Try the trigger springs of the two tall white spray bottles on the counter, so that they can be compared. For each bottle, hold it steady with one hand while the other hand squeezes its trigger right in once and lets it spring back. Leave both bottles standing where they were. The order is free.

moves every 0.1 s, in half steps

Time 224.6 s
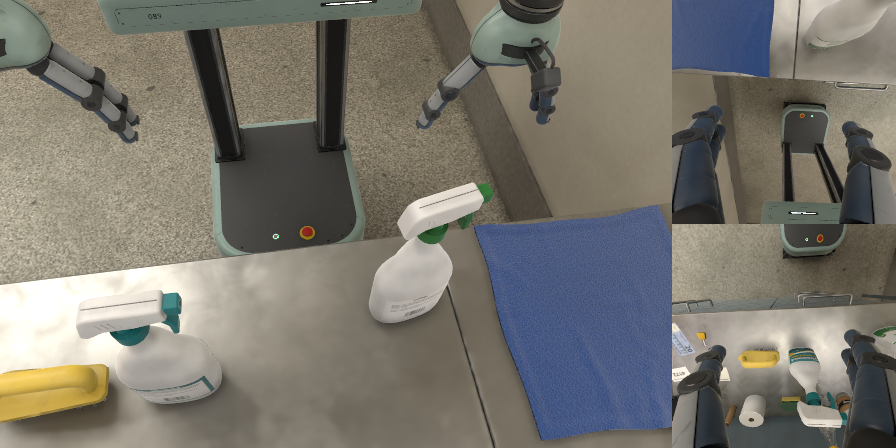C558 R432587334500600499599500514126t500425646i512574647m488574647e431537357 L550603356500600500401500486126t500575645i512426647m488426647e543551379

R500498500t500501500i500499500m500499500 L500498500t500499500i500501500m500501500
R508502499500504496500t500512500i500488500m500488500 L498496500498508500500t500495500i500505500m500505500
R518508495501512492500 L494494498494520500500i500505500m500505500
R537520493501524484500t500510499i500490499m500490499 L490490495488542499500t500495500i500505500m500505500
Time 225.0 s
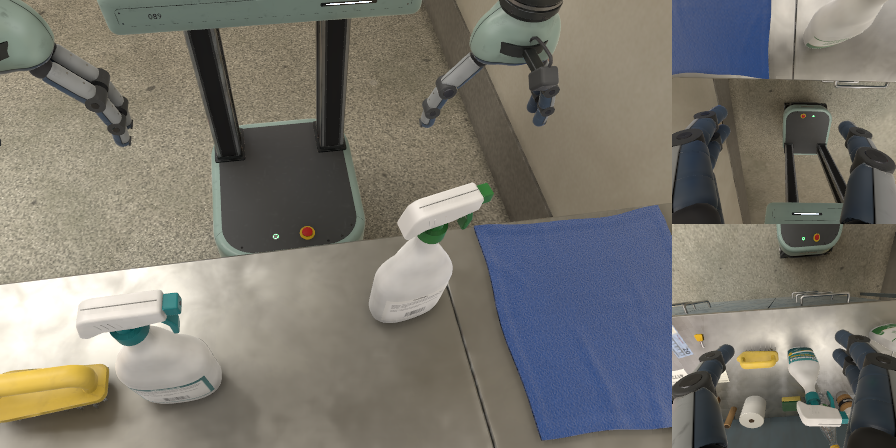C558 R433588333502600499599498511110t500436646i512562647m488562647e431537357 L549603356500600499400500491122t500570646i512431647m488431647e543550379

R553530488504536478500t500502500i500501500m500501500 L485486491482562497500t500497501i500502501m500502501
R567538485506546472500t500505502i500496501m500496501 L483482489478576494500t500491503i500507502m500507502
R576542481508550469500t500499500i500497500m500497500 L481480489474584492500t500498501i500502501m500502501
R579544482510552467500t500501499i500497499m500497499 L481480489475588488500t500494501i500506501m500506501
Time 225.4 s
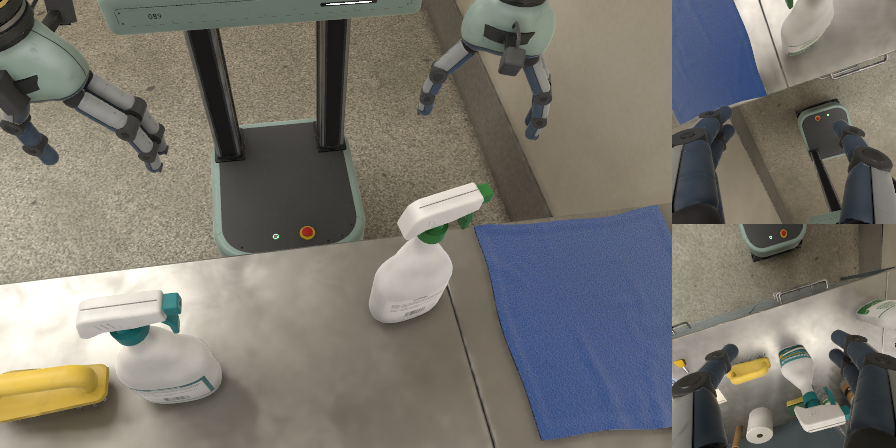C558 R443594331516599500598484488103t500439647i512559647m488559647e433542354 L547600354500599487405504530113t500565647i512435648m488435648e541549384

R579546482513552465500t500502499i500498499m500498499 L479480488473590486500t500490501i500509501m500509501
R581546482515552465500t500509501i500495501m500495501 L479480486473588482500t500502499i500498499m500498499
R581546482517552465500t500518501i500487501m500487501 L479482486473588480500t500507498i500494498m500494498
R581546482520552467500t500502500i500497500m500497500 L479482484474586476500
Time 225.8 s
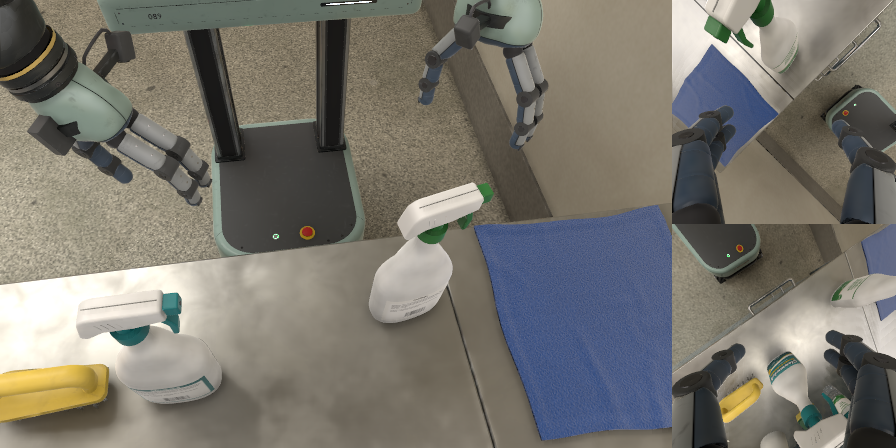C558 R456601328534594501586469460084t500450647i512551648m488551648e434550352 L543597352500596473429519568113t500566647i512435647m488435647e538549390

R581546482522550467500t500494499i500504499m500504499 L479482482474586474500
R581546482524548468500 L479484480474586470500
R581546482526548466500t500495499 L479484478474584468500
R581548482528546466500 L479486478474584464500
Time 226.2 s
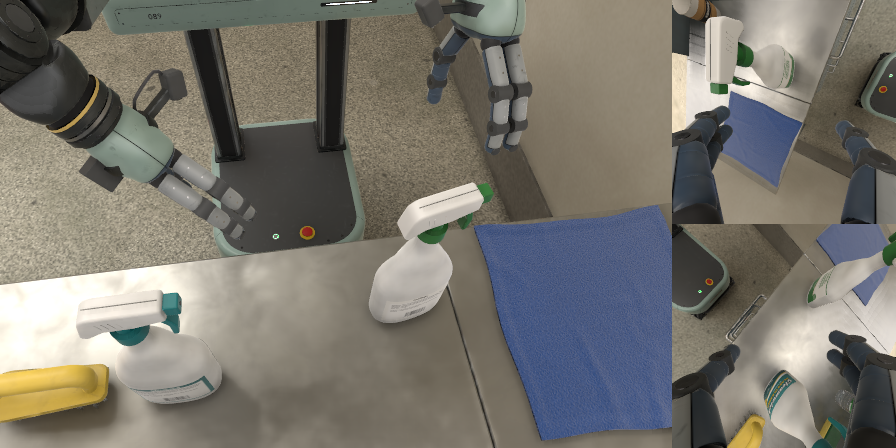C558 R469608325550587502567463435099t500441646i512557647m488557647e437560349 L540595348499592460470537588118t500568646i512433647m488433647e536549394

R581546482530546466500 L480488477475582462500
R581546482532544466500i500501500m500501500 L480490475473582458500
R581546482534544468500 L480492471473580456500
R582548480536542468500 L480492469473578454500
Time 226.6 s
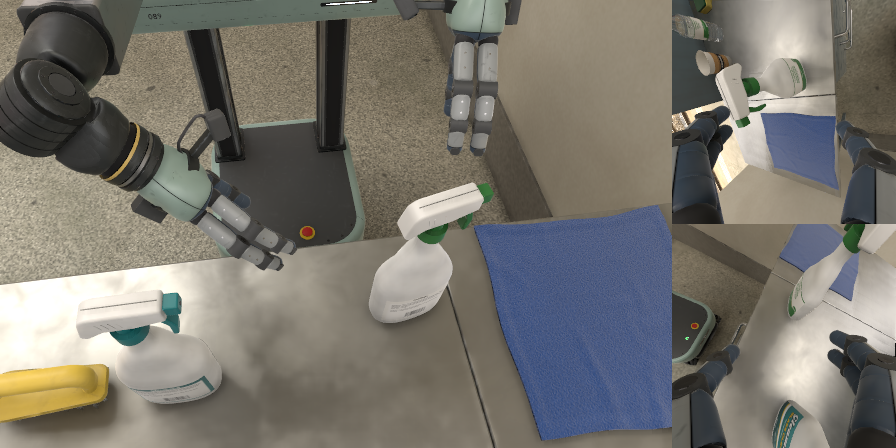C558 R482615322565576503543467416100t500441646i512558647m488558647e440571346 L537594344499586448518551584118t500568646i512433647m488433647e533551398

R580548480536540468500 L478492466473576452500
R580548480538538467500 L478494464474574448500
R581548482540536467500 L476494464474572446500
R579546484542534469500 L478496464474568446500
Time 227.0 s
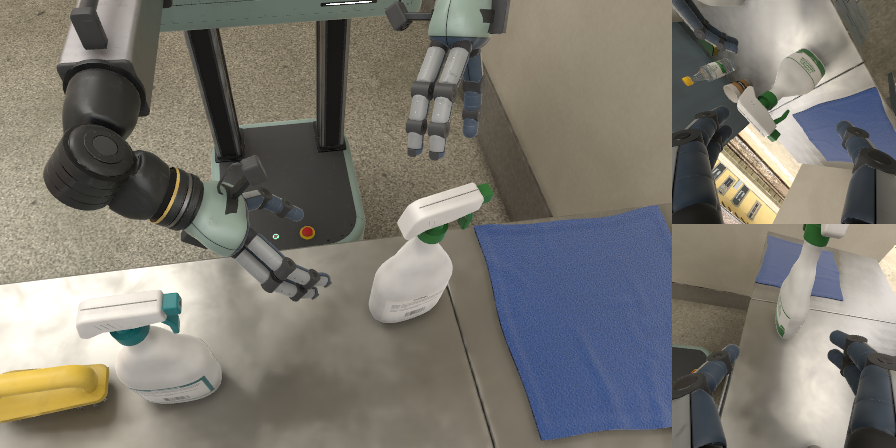C558 R495623319577564503520480404100t500441646i512558647m488558647e444583343 L534593338499578438561550561118t500568646i512433647m488433647e531554399

R575544483540530471500 L480496467476564446500
R563536486536524474500 L484496471479554452500
R549530489527518480500 L488496477483542461500
R533518492519512485500 L491496485488528473500
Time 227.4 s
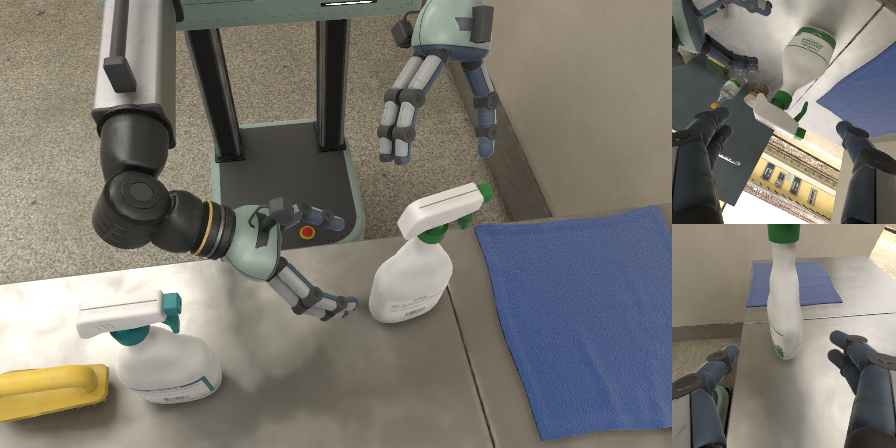C558 R505628317585552504506497400100t500441646i512558647m488558647e449595340 L531592334498571430586537536118t500568646i512433647m488433647e529557399

hold
hold
R502500500
hold
hold
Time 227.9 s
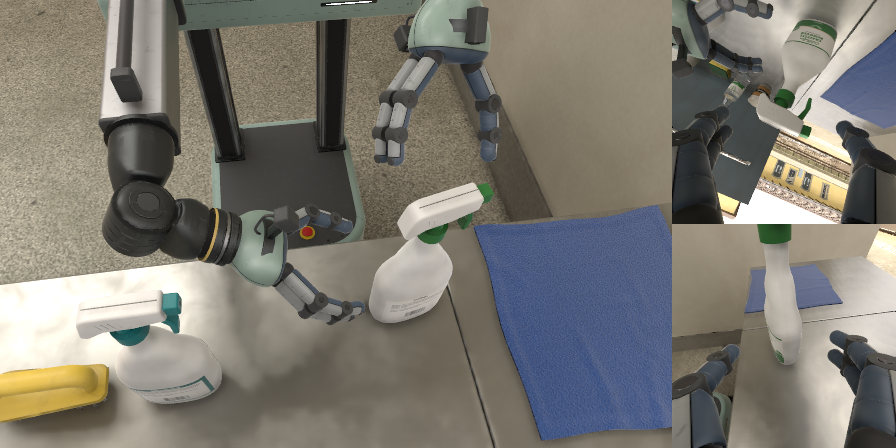C558 R507629317587550504504500400100t500441646i512558647m488558647e450597339 L531592333498570428589534531118t500568646i512433647m488433647e528558400

hold
hold
hold
R500496500
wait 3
R502500502t500501500i500499500m500499500 Lt500499500i500501500m500501500
R512506501500498500500t500512500i500488500m500488500 L498504494t500497500i500502500m500502500
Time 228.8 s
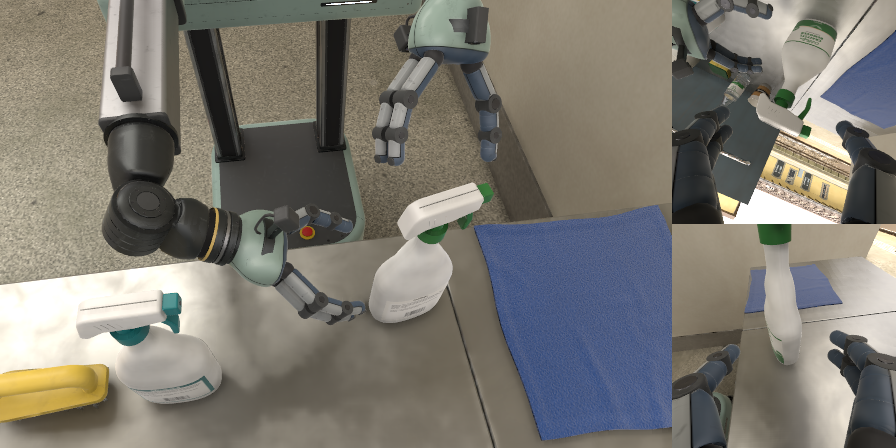C558 R507629317587550504504500400100t500441646i512558647m488558647e450597339 L531592333498570428589534531118t500568646i512433647m488433647e528558400

R526516502500496500500 L499514486t500492501i500506501m500506501
R546526501500492500500t500502500i500498500m500498500 L498526474t500498500i500502500m500502500
R562536502500490500500t500509500i500494500m500494500 L496536466t500493501i500506501m500506501
R572542503500488500500t500503500i500497500m500497500 L497542460t500501500i500501500m500501500
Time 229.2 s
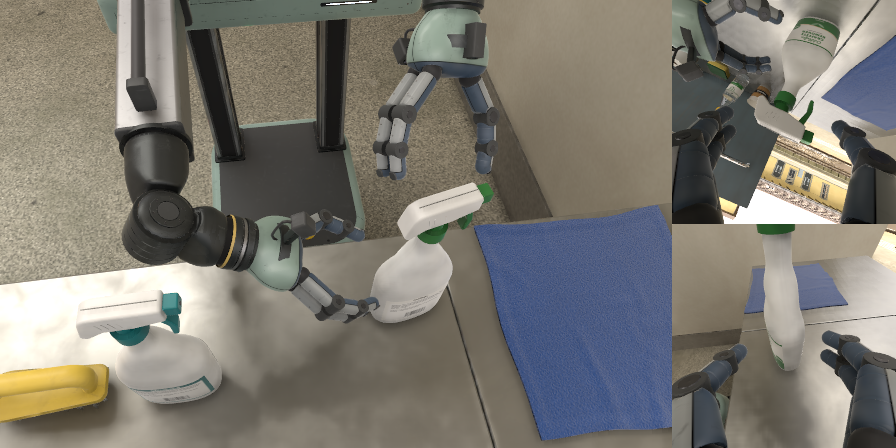C558 R512632317586550506507500400082t500450646i512549647m488549647e455600338 L531595330498570429589534531108t500563646i512438647m488438647e528561397

R574544503500488500500i500492500m500492500 L497544458t500502499i500498499m500498499
R574542505500486500500t500499500i500499500m500499500 L497542460t500504499i500497499m500497499
R568538505500488500500t500504500i500494500m500494500 L497538462
R558532506500490500500t500500499i500502500m500502500 L498530470
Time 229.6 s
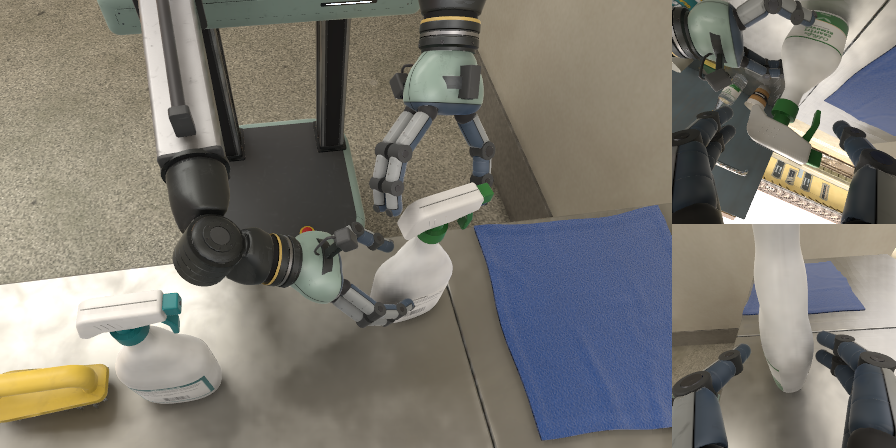C558 R524639318586550512514500401072t500454646i512543647m488543647e465606334 L530602323498570429589534531111t500565646i512437647m488437647e528566391

R542524505t500499500i500502500m500502500 L498522476
R526514504500496500500 L499514486
Rt500499500
hold
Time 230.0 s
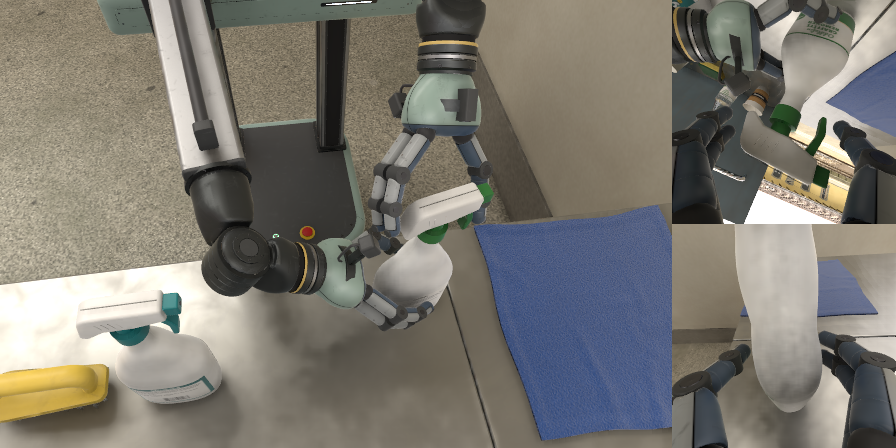C558 R529642318585550515517500401075t500454646i512545647m488545647e470609333 L530605320498570428589534531111t500565646i512436646m488436646e528568388

hold
hold
Rt500512500i500488500m500488500 L498496500t500496500i500502500m500502500
L494496500t500492501i500505501m500505501
Rt500512500i500488500m500488500 L492494497t500497500i500502500m500502500
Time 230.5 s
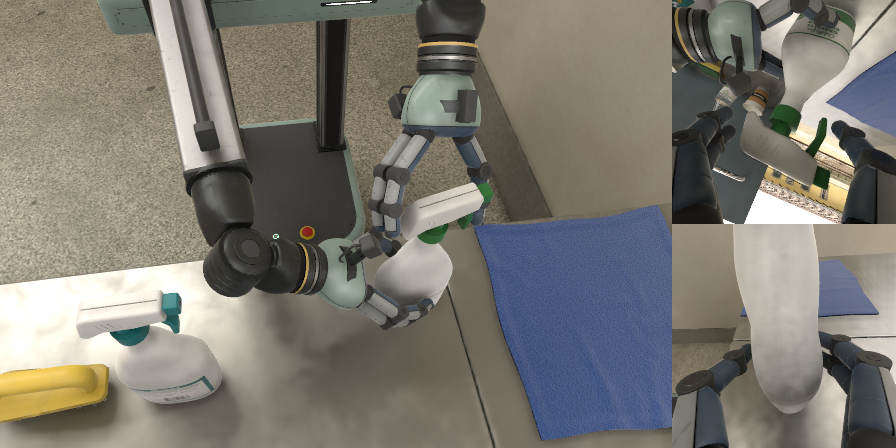C558 R529642318585550515517500401058t500462646i512537647m488537647e470609333 L530605320498570428589534531106t500561646i512438647m488438647e528568388

Rt500502500i500499500m500499500 L492494497t500501500
Rt500505499i500497499m500496499 Lt500503499
Rt500511498i500494499m500492499 Li500499500m500499500
Rt500513497i500491498m500490498
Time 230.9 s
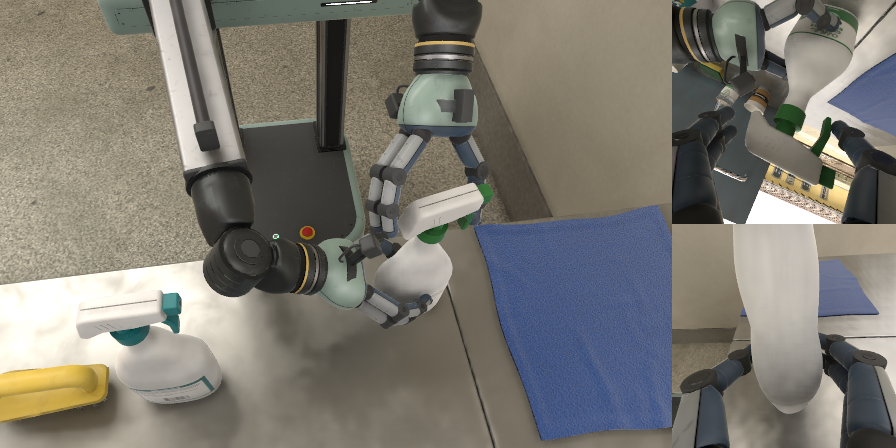C558 R529642318585550515517500401052t500465645i512533646m488535647e470609333 L529605320498570428589534531107t500562645i512438647m488438647e527568387

Rt500514497i500490498m500488498
Rt500514497i500490498
Rm500488498
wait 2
Lt500487500i500512500m500512500
hold
Lt500492500i500512500m500512500
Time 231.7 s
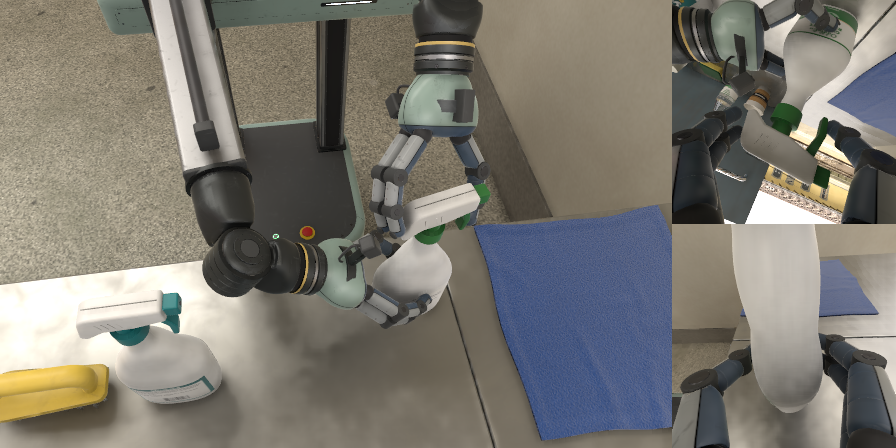C558 R529642318585550515517500401052t500465645i512533646m488535646e470609333 L529605320498570429589534531092t500555645i512447647m488447647e527568387

Lt500506500i500512500m500512500
Li500512500m500506500
Li500512500m500498500
Lt500492501i500501500m500502500
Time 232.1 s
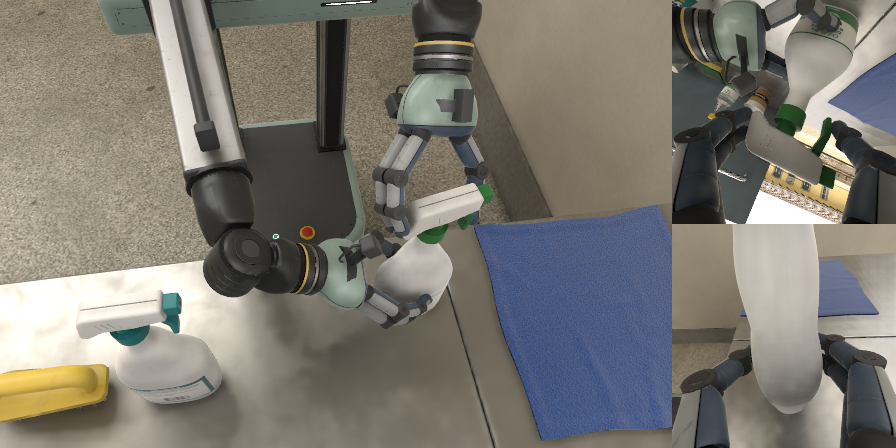C558 R529642318585550515517500401052t500465645i512533646m488535646e470609333 L529604320498570428589534531088t500561645i512459647m488453647e527568387

Lt500480500i500508499m500511499
Lt500470499i500516498m500520498
Lt500470499i500521497m500520498
Lt500470496i500526495m500525496
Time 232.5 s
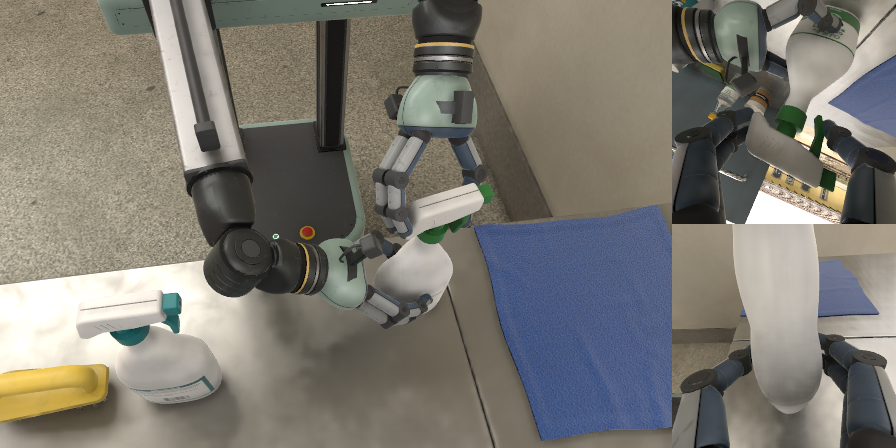C558 R529642318585550515517500401052t500465645i512533646m488535646e470609333 L529605319497570428588535531072t500548646i512461646m488459646e527568387

L500496502t500473496i500526495m500525496
Lt500474496i500526495m500525496
Lt500474496
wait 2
Lt500486499i500512498m500512499
Lt500499500i500500501m500500501
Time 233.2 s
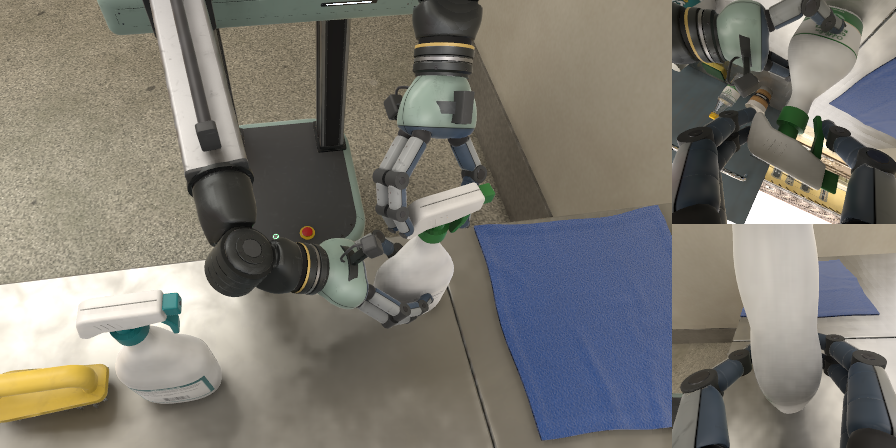C558 R529642319585550515517500401052t500465645i512533646m488535646e470609333 L529605319497569428588536531070t500549646i512463646m488460646e527568388

Lt500502500i500498500m500498500
Lt500502500i500497500m500497500
Lt500506500i500487499m500489499
Lt500514500i500478499m500479499
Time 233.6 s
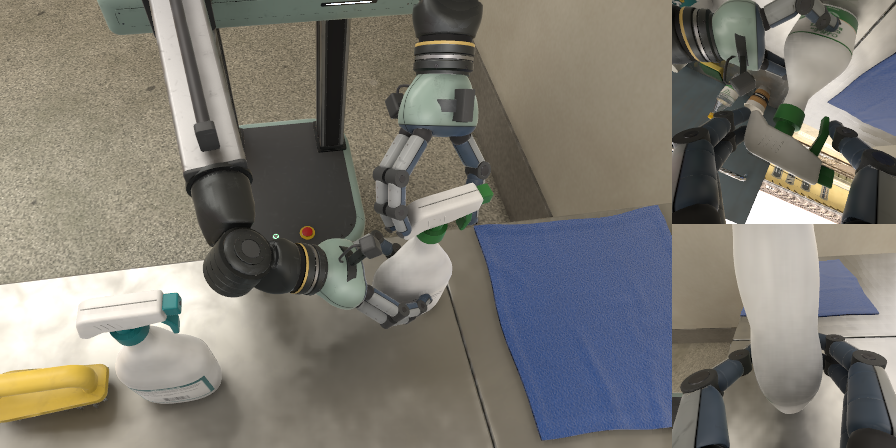C558 R529642318585550515517500401052t500465645i512533646m488535646e470609333 L529604320498570428589534531087t500558645i512455647m488453647e527568388

Lt500514500i500477499m500479499
Lt500509500i500489500m500490500
Lt500497500i500498500m500499500
Lt500494500i500502500
Lt500495500i500502500
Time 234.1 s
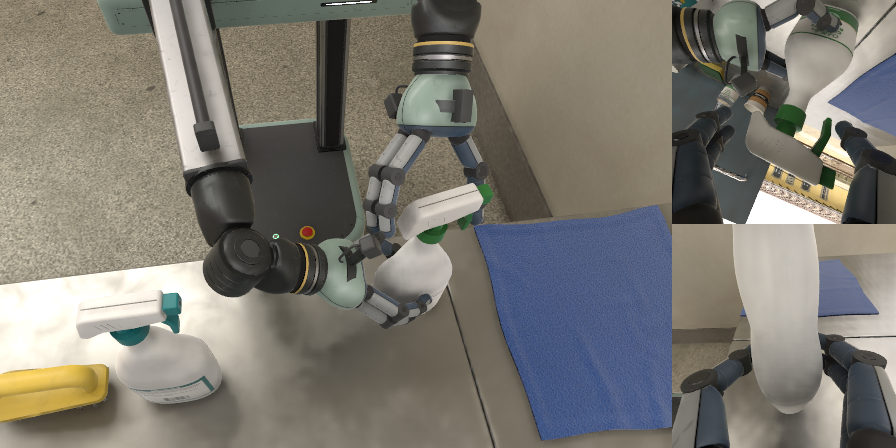C558 R529642318585550515517500401052t500465645i512533646m488535646e470609333 L529605320498570428589534531110t500564645i512437646m488437646e527568387

Lt500498500
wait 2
Rt500507499i500495500m500494499 L498494506t500504500i500496500m500496500
Rt500501500i500499500m500499500 L495488512
Rt500498500i500502500m500502500 L486480521
Rt500496500i500504500m500504500 L476474526500502500500
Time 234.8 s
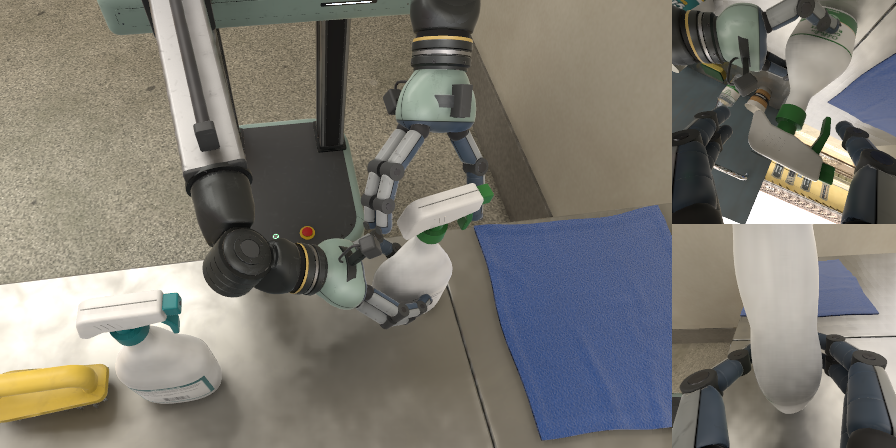C558 R529642318585550515517500401055t500464645i512534646m488536647e470609333 L528603321498570428589534531118t500568645i512433646m488433646e526567389

Rt500490500i500511500m500510500 L464472528
R498496500t500477500i500522500m500522500 L452470527
R486492499500502500500t500470500i500531500m500530500 L432468525500504500500
R468484498500506502500t500471500i500528500m500528500 L412468522500504500500
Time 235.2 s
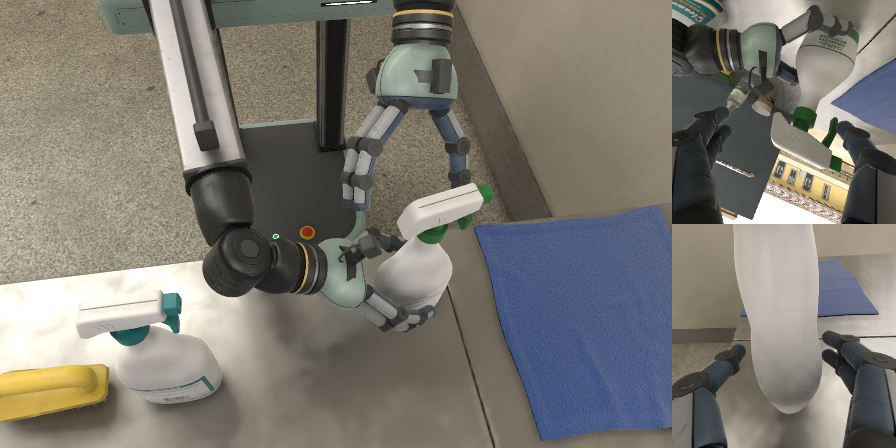C558 R529642318585550515517500401097t500442646i512555647m488557647e470609333 L522599325497570429589534530118t500568645i512433646m488433646e521564393

R434476499501522508500t500483499 L391468512500506500500
R402470501503542516500i500508499m500507499 L378470501500508500500
R379468508503562520500t500498500 L375476487500510500500
R371468513502574522500t500499500 L381480476500510500500
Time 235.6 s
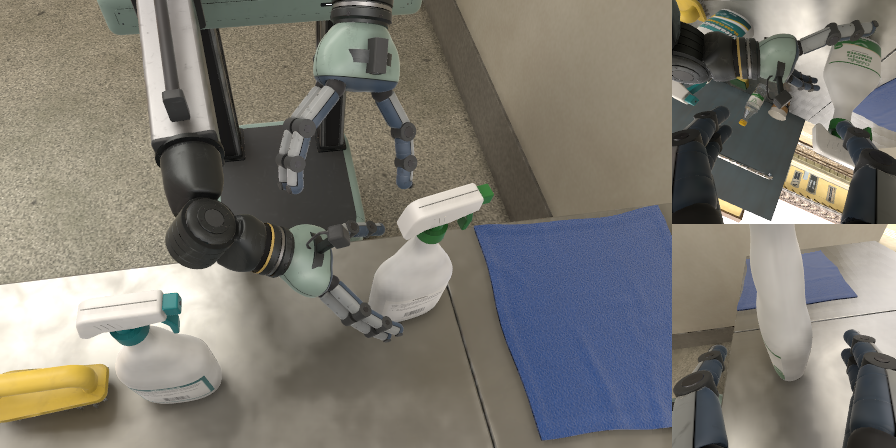C558 R516639318583555501500502400126t500425646i512573647m488574647e460603342 L505595326495570429590534527118t500568645i512433646m488433646e509560393

R368470517503584520500i500501500 L392486466500510500500
R368472517501588518500 L401490461500510500500
R369474515499590512500 L405492455500510500500
R369474511497590508500 L407494453500510500500
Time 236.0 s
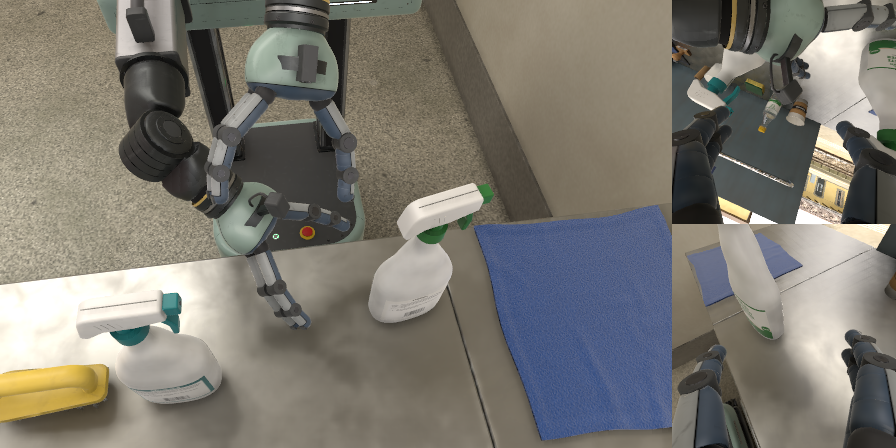C558 R496635319570563467456501410126t500425646i512574646m488574646e449595364 L488593320492570429591534522118t500568645i512433646m488433646e497558387

R365476505494590504500 L407494451500510500500
R366478497492590499500 L407496451500510500500
R365482486488588497500 L405494451500510502500
R367486477484586493500 L405494453500510502500
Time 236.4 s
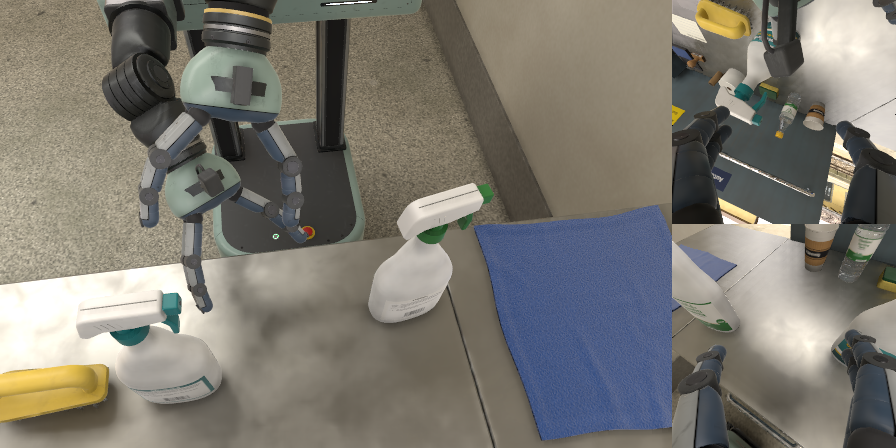C558 R475632318546562437420498440126t500425646i512574647m488574646e443593382 L474593313488570430593533518118t500568645i512433646m488433646e487557379

R374492467483580491500 L409494455500510502500
R384494462481572491500 L414494462500510500500
R408498465483558491500 L432496469
R432498471484544493500 L450496476498506500500
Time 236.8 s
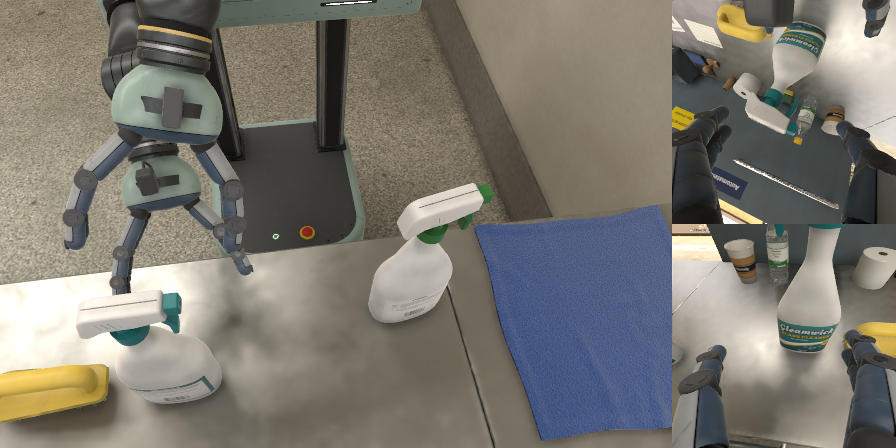C558 R456631313519554418403499476126t500425646i512574647m488574646e440596388 L461592306484570431593534513118t500568645i512433646m488433646e477556371

R459498481 L471498486
R481500491494514498500
hold
R498500500
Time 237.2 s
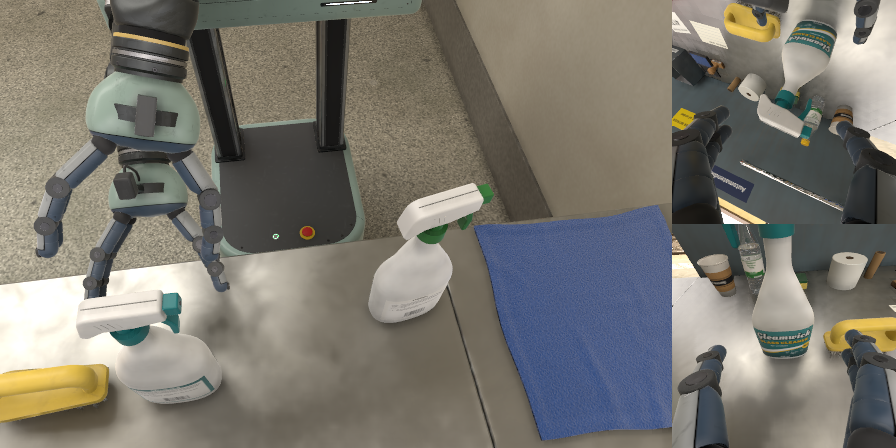C558 R450631310511550414401500487126t500425646i512574647m488574646e440598388 L457592304483570430593534512118t500568645i512433646m488433646e475556370

R500498500
hold
R500500498t500505500i500495500m500495500 L500500498t500498500i500501500m500501500
R503506486 L499508490t500495501i500504501m500504501
R504516470i500495500m500495500 L498520478t500498500i500501500m500501500
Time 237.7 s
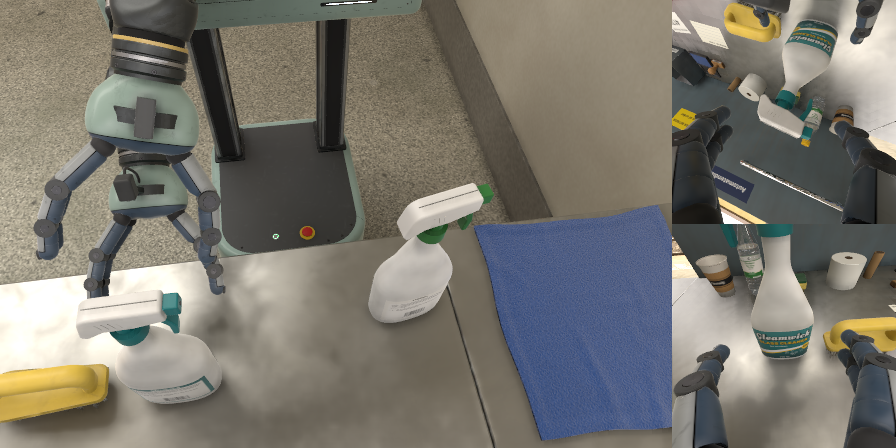C558 R450631310511550414401500488122t500430646i512569647m488569647e440598387 L457593304483570430593534512114t500565646i512435647m488435647e475557369

R508528448t500503500i500496500m500496500 L495536464t500495501i500504501m500505501
R511538433t500501500i500499500m500499500 L491548451t500501500i500500499m500501500
R511544425t500505501i500496501m500495501 L490554447t500497501i500504501m500504501
R511544427t500500501i500499500m500499500 L490554447t500502500i500499500m500499500
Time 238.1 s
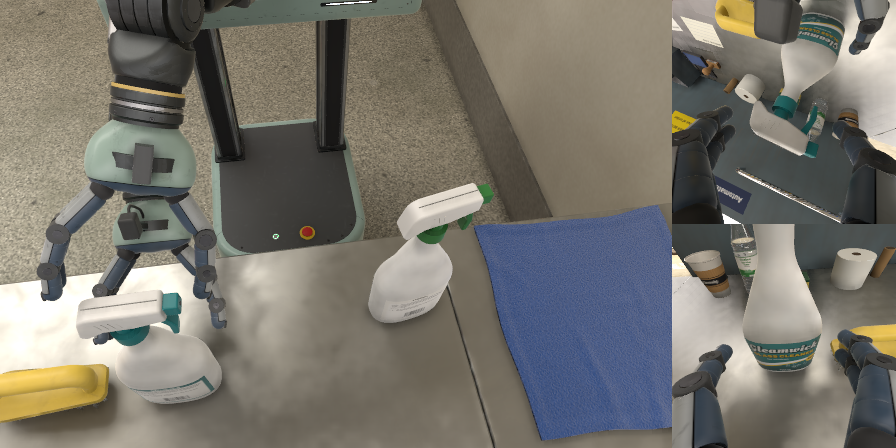C558 R452637300511550414401500488115t500433646i512566647m488565647e442603378 L455600297483570430593534512109t500564646i512437647m488437647e473562363

R508536438500502500500t500505501i500495501m500495501 L491542457500502502500t500501499i500499500
R507526454t500500499i500500499m500499500 L492532467
R504514472t500505501i500497501m500497501 L495518482
R503506486t500498498i500502499m500503499
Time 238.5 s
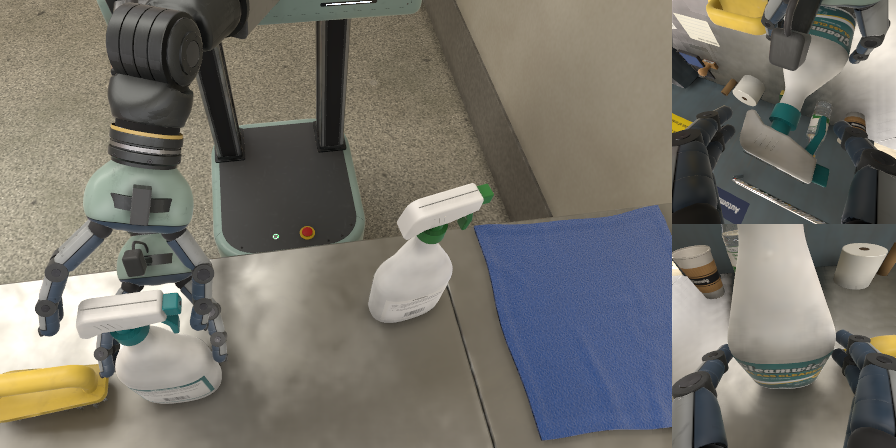C558 R453641292510550414401500488110t500436647i512563647m488563648e443607370 L454605292482570431593535511112t500565645i512436647m488436647e472567358

Rt500498499
hold
hold
Rt500506500i500494500m500494500 L498496500t500499500
Rt500513500i500488500m500488500 L496496500t500495501i500503500m500502500
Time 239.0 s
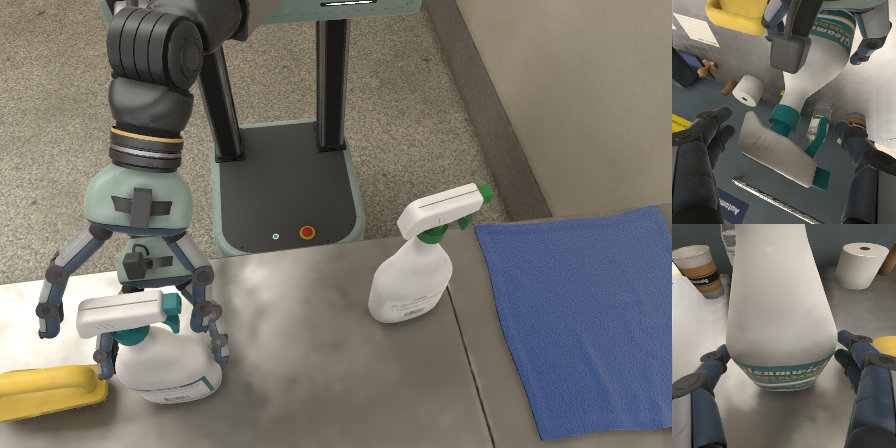C558 R453642292510550414401500488112t500435646i512564647m488564647e443607369 L454605291482570431593535511112t500565645i512436647m488436647e472567357

Ri500488500m500488500 L494494500t500498500
Rt500505500i500495500m500495500 L492494501t500495501i500503501m500503501
Rt500499501i500500501m500500501 Lt500501500i500499500m500499500
Rt500505502i500496501m500496501 Lt500497501i500503501m500503501
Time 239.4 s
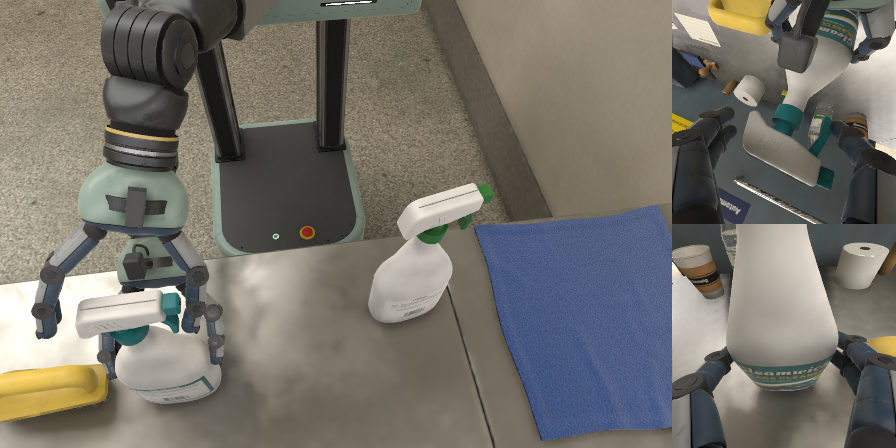C558 R453642292510550414401500488100t500440646i512557647m488557647e443607369 L453605291482570431593535511106t500561646i512438647m488438647e471567357

Rt500511502i500491502m500491502 Lt500493501i500507501m500506501
Lt500491501i500508501m500508501
Rt500514500i500488500m500489500 Lm500505500
Lt500506499i500495499m500496499
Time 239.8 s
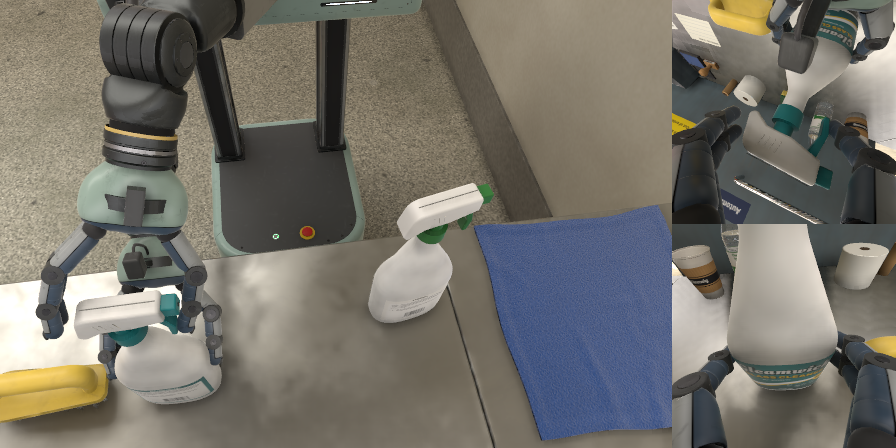C558 R453641292510550414401500488098t500442647i512556647m488556647e443607369 L453605291482570431593535511095t500557647i512445648m488445648e471567357

Lt500508498m500494498
Lt500508498
Lt500494499i500504499m500503499
Lt500483501i500510500m500511500
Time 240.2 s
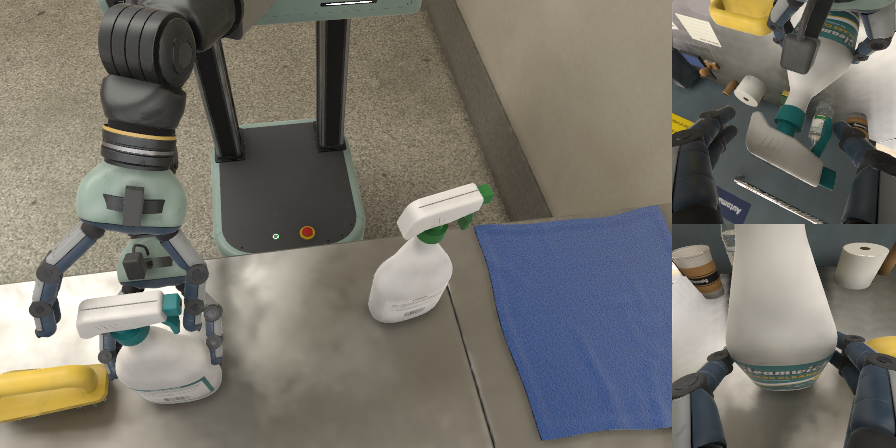C558 R453642292510550414401500488097t500441646i512555647m488555647e443607369 L453605291482570431593535511105t500563645i512441647m488440647e471567357

Lt500484501i500511500m500512500
L500498500t500501500i500511500m500512500
Lt500505500i500511500m500512500
Li500511500m500512500
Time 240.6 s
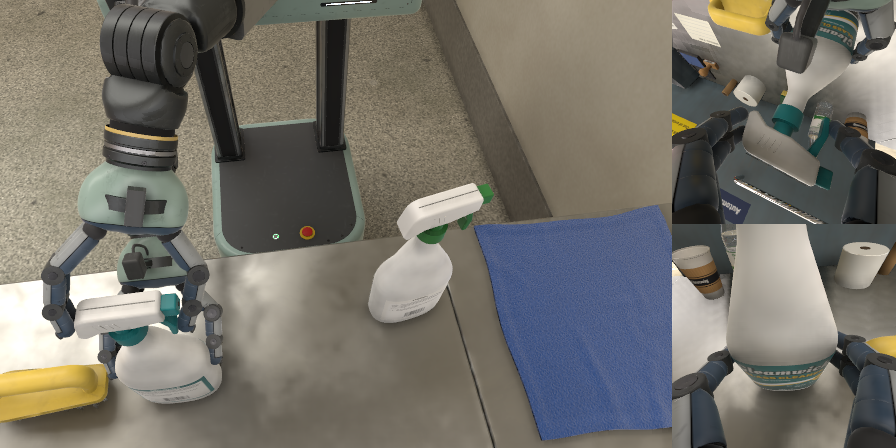C558 R453642292510550414401501488097t500441646i512555646m488556647e443607369 L453605291482570431593535511087t500559645i512454647m488455647e471567357

Lt500499500i500506500m500506500
Lt500485501
Lt500474500i500510499m500511499
Lt500467498i500518497m500519497
